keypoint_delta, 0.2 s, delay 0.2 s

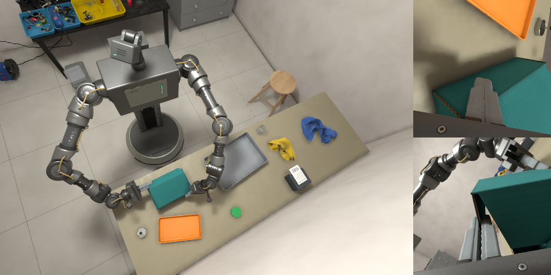R -144 1224 154, 90 -5 43, 36 65 -67, 2. L 70 1301 100, -61 72 -33, -74 -67 -9, 0. Base. Camera 1367, 13 93 34, 99 -14 0

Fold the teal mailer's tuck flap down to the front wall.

R504500495497498504502500496 L500500500496497500503503501 B500500500
